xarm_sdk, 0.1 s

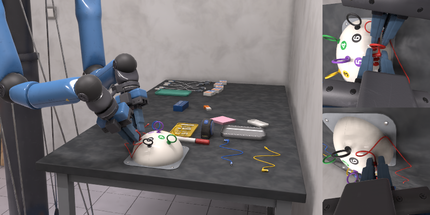R 545 -9 70, 13 62 -77, -85 -33 -41, 10. L 528 28 84, 46 -22 -86, -87 -29 -39, 16. Base. Camera 1337 -813 442, -63 74 -24, 76 65 0
right.set_servo_cartesian([544.7, -9.4, 70.1, -151.8, 29.1, -54.0])
right.set_gripper_position(86)
left.set_servo_cartesian([528.1, 28.4, 84.4, -155.6, -19.1, -80.3])
left.set_gripper_position(144)
base.move(0.0, 0.0, 0.0)

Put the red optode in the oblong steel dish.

right.set_servo_cartesian([544.7, -10.8, 71.8, -151.8, 29.1, -54.0])
right.set_gripper_position(113)
left.set_servo_cartesian([527.0, 29.9, 86.1, -155.6, -19.1, -80.3])
left.set_gripper_position(0)
base.move(-0.1, 0.0, 0.0)
